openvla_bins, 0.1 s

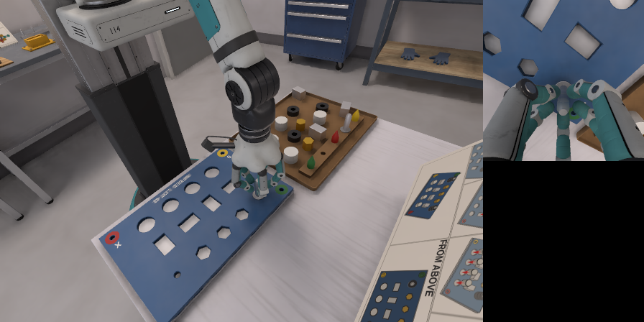R 38 52 573, 9 70 71, 87 -41 29, 25, tips 0 -21 146, 20 -7 146, 13 17 147, -12 16 146, -20 -7 147. Camera 513, -8 -70 -71

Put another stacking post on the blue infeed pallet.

128 121 122 128 128 128 41 128 128 128 128 128 128 128 128 128 128 128 128 128 128 128
